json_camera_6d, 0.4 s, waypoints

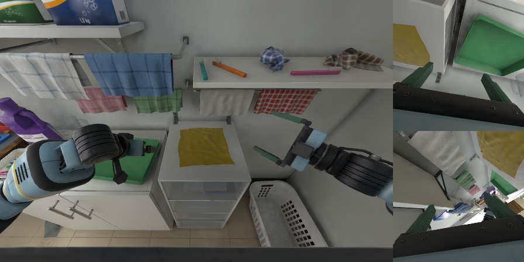R 215 4 403, -72 -43 55, -30 90 31, 110. L -220 73 495, 0 21 98, -100 0 0, 110. Base. Head 0 43. Camera 1398, 0 -73 -68
{"right": {"position": [0.215, 0.004, 0.403], "rotation": [0.627, -0.056, 0.777, -0.304, 0.901, 0.309], "gripper": 0.110}, "left": {"position": [-0.220, 0.073, 0.495], "rotation": [-0.005, 0.978, -0.209, -1.000, -0.004, 0.004], "gripper": 0.110}, "base": [0.000, 0.000, 0.000], "head": [0.001, 0.752]}

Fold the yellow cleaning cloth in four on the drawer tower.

{"right": {"position": [0.228, -0.001, 0.440], "rotation": [0.632, 0.329, 0.702, -0.539, 0.837, 0.092], "gripper": 0.110}, "left": {"position": [-0.220, 0.073, 0.495], "rotation": [-0.005, 0.978, -0.209, -1.000, -0.004, 0.004], "gripper": 0.110}, "base": [0.000, 0.000, 0.000], "head": [0.001, 0.751]}
